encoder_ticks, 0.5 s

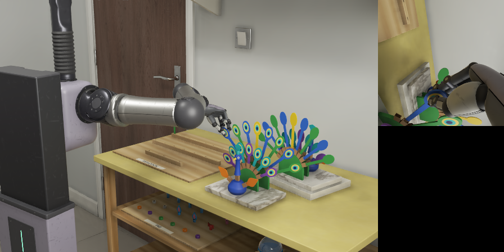R joints 153 86 27 134 -141 -88 44, 428 -358 171, -1 -59 -81, 99 -14 9, 0, tips 13 35 104, 20 43 106, 5 45 104, -9 37 47. Torso joints 731. Base. Camera -975 -1233 660, 78 57 -27, 59 -81 -1
3794,3032,2360,3570,446,1047,2553,0,13,35,104,20,43,106,5,45,104,-9,37,47,731,0,0,2048

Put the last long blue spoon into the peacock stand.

3788,3115,2352,3561,385,1060,2492,0,20,71,80,14,21,94,4,28,94,-9,37,47,731,0,0,2048
